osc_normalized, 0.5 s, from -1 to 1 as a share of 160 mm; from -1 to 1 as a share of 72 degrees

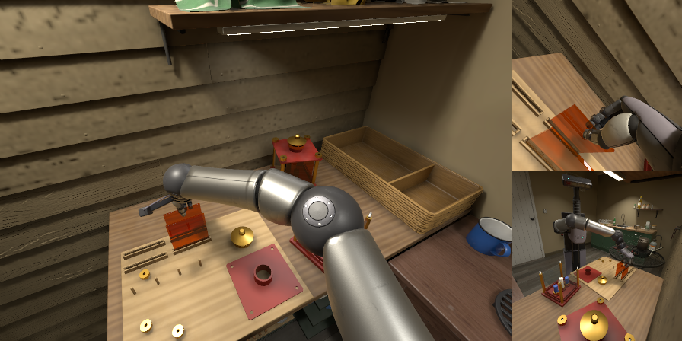R 578 190 118, 0 0 -100, 91 41 0, 2, tips 13 30 105, 18 44 105, 4 46 105, -11 43 103. Base. Camera 138 -2 595, 79 -2 -61, -2 -100 0

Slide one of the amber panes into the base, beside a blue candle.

[0.005, -0.027, 0.249, -0.001, 0.002, -0.009, 1.00, 0.000, 0.000, 0.000, 0.000, 0.000, 0.000, 0.000, 0.000, 0.000, 0.000, 0.000, 0.000, 0.000, 0.000, 0.000]
